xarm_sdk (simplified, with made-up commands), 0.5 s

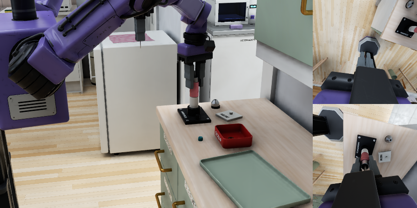R 508 -71 111, 0 0 -100, 97 25 0, 26. L 402 157 217, 0 0 -100, 0 -100 0, 5. Base. Camera 90 -1077 467, 26 89 -36, 96 -29 -2
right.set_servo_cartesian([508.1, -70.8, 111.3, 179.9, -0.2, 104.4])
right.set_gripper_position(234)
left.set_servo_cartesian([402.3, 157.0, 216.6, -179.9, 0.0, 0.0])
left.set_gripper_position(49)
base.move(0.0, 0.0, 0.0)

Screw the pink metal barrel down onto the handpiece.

right.set_servo_cartesian([508.2, -70.7, 110.1, 180.2, 0.2, 32.7])
right.set_gripper_position(0)
left.set_servo_cartesian([402.9, 157.2, 216.6, -179.9, 0.0, 0.0])
left.set_gripper_position(0)
base.move(0.1, 0.0, 0.0)
